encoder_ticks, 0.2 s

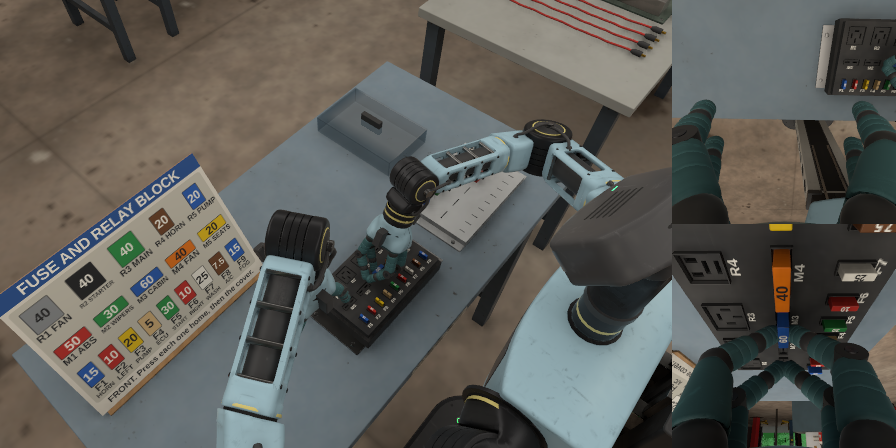R joints 67 39 -70 114 -96 76 71, 411 -10 79, 0 46 -89, -100 1 0, 2, tips 18 -9 130, 19 9 131, -19 5 130, -19 -5 130. L joints 121 57 -92 117 -64 103 -27, 378 203 254, 0 0 -100, 0 -100 0, 112, tips 19 66 131, 19 -66 131, -19 -66 131, -19 66 131. Torso joints 696. Base. Camera 96 441 1026, 39 -42 -82, -75 -66 -2
2807,2486,1249,3348,953,2909,2858,2,18,-9,130,19,9,131,-19,5,130,-19,-5,130,3428,2695,996,3375,1323,3223,1735,112,19,66,131,19,-66,131,-19,-66,131,-19,66,131,696,0,0,2048

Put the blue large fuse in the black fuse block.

2806,2486,1248,3348,953,2908,2859,0,18,-4,127,19,-3,126,-19,-4,125,-19,5,125,3428,2694,997,3373,1324,3224,1735,112,19,66,131,19,-66,131,-19,-66,131,-19,66,131,695,0,0,2048
